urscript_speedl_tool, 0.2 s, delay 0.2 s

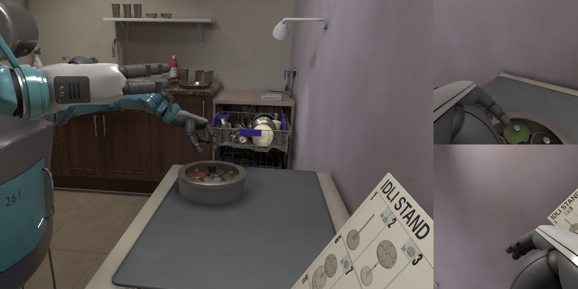R -134 48 559, 23 -9 97, 97 10 -22, 96, tips 15 -12 123, 21 106 124, 4 106 125. L -23 319 1030, 39 75 -54, -80 -2 -60, 23, tips 16 -21 125, 15 -74 125, 7 -44 66. Camera 456, 0 29 96, 100 -2 0

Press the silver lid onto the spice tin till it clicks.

speedl(in_tool([0.000, 0.000, 0.000, 0.00, 0.00, 0.00]), a=5) # right
rq_move(0) # right
set_thumb([0.000, 0.000, 0.000]) # right
set_index([0.000, 0.000, 0.000]) # right
set_middle([0.000, 0.000, 0.000]) # right
speedl(in_tool([-0.037, 0.000, -0.112, 0.00, 0.00, 0.00]), a=5) # left
rq_move(160) # left
set_thumb([0.000, 0.000, 0.000]) # left
set_index([0.000, 0.000, 0.000]) # left
set_middle([0.002, 0.001, 0.008]) # left
